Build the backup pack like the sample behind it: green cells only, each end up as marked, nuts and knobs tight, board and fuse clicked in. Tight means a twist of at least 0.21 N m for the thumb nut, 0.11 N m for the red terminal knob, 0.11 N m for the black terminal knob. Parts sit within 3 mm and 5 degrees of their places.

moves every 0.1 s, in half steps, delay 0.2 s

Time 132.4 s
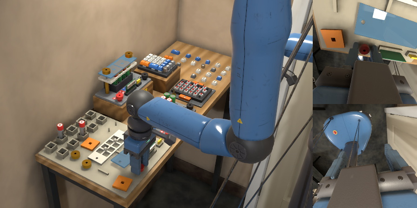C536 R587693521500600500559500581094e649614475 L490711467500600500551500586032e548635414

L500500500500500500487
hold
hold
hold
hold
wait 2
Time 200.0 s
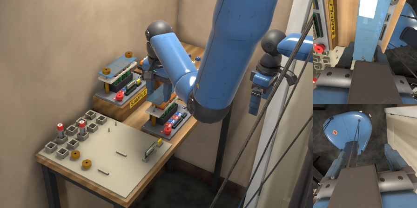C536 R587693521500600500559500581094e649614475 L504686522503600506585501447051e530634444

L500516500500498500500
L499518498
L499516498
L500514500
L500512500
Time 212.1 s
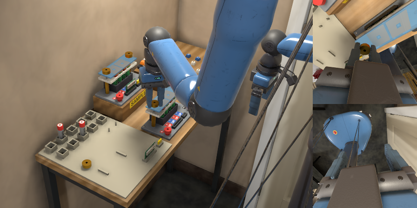C536 R587693521500600500559500581094e649614475 L500690517499600501600500502025e530634442

L500502500498610501500
L500502500499610503500
L500502500499610503500
L500502500498610501500
L500502500500608500500
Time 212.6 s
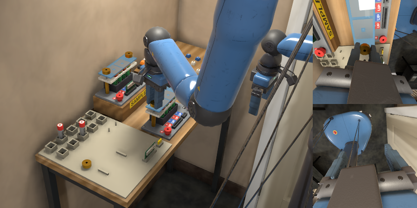C536 R587693521500600500559500581094e649614475 L500690517499600501552501414025e530634442

L500502500501610502500
L500502500499610503500
L500502500499610503510
L500502500498610501500
L500502500498602501500
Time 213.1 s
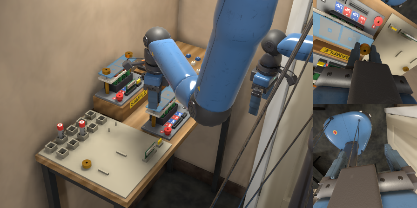C536 R587693521500600500559500581094e649614475 L500690517499600501462501408025e530634442

L500502500500564500500
L500502500500514500500
L500500500500458500500
L500498500500414500500
L500498500502394499500
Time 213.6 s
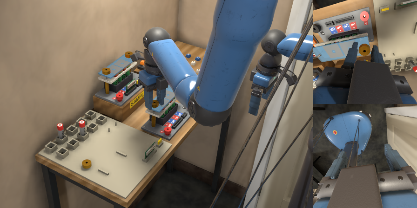C536 R587693521500600500559500581094e649614475 L500691517500600501421500439035e530634442

L500500500502392499500
L500500500500392500500
L500500500500392500500
L500500500502390499500
L500500500501390497500
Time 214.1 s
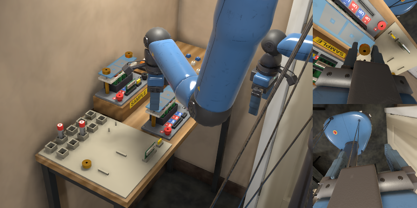C536 R587693521500600500559500581094e649614475 L500691517499600501519501402035e530634442

L500498500501392497500
L500498500502392499500
L500500500500392500500
L500500500499392498500
L500500500501392497500
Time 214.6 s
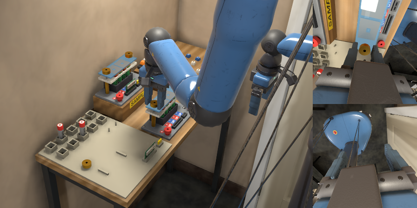C536 R587693521500600500559500581094e649614475 L500691517499600501594501467035e530634442

L500500500502390499500
L500500500502390499500
L500500500502392499500
L500500500501392497500
L500498500501392497500
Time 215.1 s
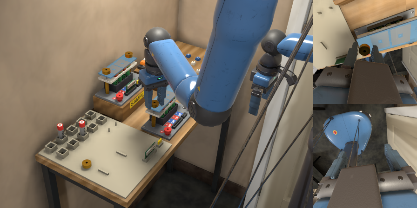C536 R587693521500600500559500581094e649614475 L500691517499600501576500565035e530634442

L500498500500392500500
L500500500500392500500
L500500500501392497500
L500500500501392497500
L502500499502390499500
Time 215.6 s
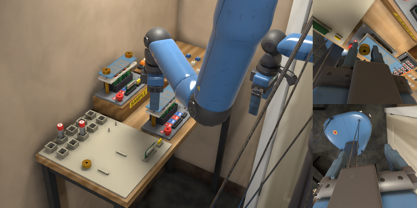C536 R587693521500600500559500581094e649614475 L500691517499600501493499600035e530634442

L502500499502392499500
L499500498500392500500
L498498501500392500487
L500498500502392499500
L500500500502398499500
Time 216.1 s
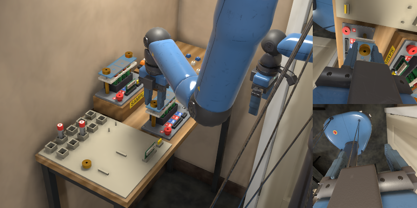C536 R587693521500600500559500581094e649614475 L500691517499600501410499545035e530634442

L500500500499438498500
L500500500500478500500
hold
hold
hold
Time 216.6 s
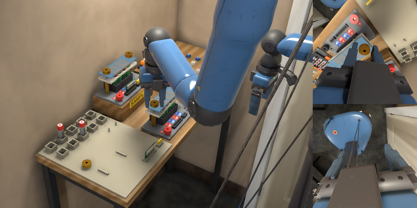C536 R587693521500600500559500581094e649614475 L500691517499600501401499486035e530634442

hold
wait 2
L500500500500548500500
L500500500500594500500
L500500500498606501500
L500500500498608501500
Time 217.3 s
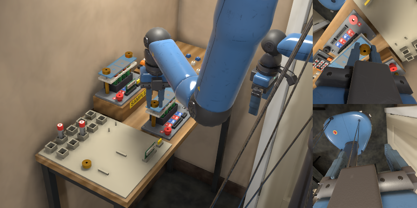C536 R587693521500600500559500581094e649614475 L500691517499600501400499502025e530634442

L500500500499608503500
L500500500499608503500
L500500500498610501500
L500500500498608501500
L500500500501608502500
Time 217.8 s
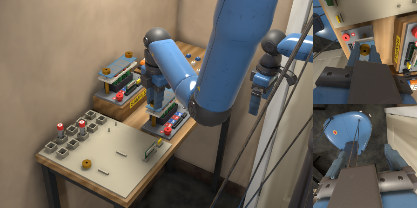C536 R587693521500600500559500581094e649614475 L500691517499600501450499587025e530634442

L500500500498608501500
L500500500498608501500
L500500500501608502500
L500500500499610503500
L500500500499610503500
